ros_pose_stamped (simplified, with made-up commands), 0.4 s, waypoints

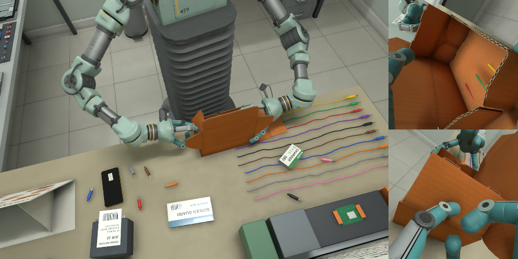R 467 -166 104, 14 94 -31, 99 -13 6, 11, tips 0 2 146, 16 9 108, -17 10 109. L 496 24 86, -15 -95 -28, -83 28 -48, 142, tips 0 86 142, 55 -32 150, -76 -45 141. Base. Camera 926 -297 944, -47 13 -87, 38 92 -7
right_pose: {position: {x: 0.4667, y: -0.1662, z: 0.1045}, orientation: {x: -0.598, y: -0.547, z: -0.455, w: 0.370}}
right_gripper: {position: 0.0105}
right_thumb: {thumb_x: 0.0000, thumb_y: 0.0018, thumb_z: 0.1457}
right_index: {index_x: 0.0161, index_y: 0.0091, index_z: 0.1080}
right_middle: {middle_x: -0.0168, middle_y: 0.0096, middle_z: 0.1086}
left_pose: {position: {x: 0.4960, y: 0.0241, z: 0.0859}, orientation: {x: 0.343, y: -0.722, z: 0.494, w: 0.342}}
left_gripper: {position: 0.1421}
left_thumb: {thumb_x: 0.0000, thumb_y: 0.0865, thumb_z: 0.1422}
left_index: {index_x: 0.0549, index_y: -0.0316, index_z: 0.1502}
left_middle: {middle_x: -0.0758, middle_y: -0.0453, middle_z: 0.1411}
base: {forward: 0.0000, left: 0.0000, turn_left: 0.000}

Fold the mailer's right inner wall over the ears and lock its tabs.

right_pose: {position: {x: 0.4712, y: -0.1391, z: 0.0864}, orientation: {x: -0.648, y: -0.563, z: -0.389, w: 0.334}}
right_gripper: {position: 0.0096}
right_thumb: {thumb_x: 0.0000, thumb_y: -0.0006, thumb_z: 0.1468}
right_index: {index_x: 0.0160, index_y: 0.0091, index_z: 0.1078}
right_middle: {middle_x: -0.0168, middle_y: 0.0095, middle_z: 0.1087}
left_pose: {position: {x: 0.4951, y: 0.0221, z: 0.0867}, orientation: {x: 0.340, y: -0.721, z: 0.496, w: 0.345}}
left_thumb: {thumb_x: 0.0005, thumb_y: 0.0873, thumb_z: 0.1429}
left_index: {index_x: 0.0682, index_y: -0.0399, index_z: 0.1472}
left_middle: {middle_x: -0.0782, middle_y: -0.0445, middle_z: 0.1412}
base: {forward: 0.0000, left: 0.0001, turn_left: 0.000}
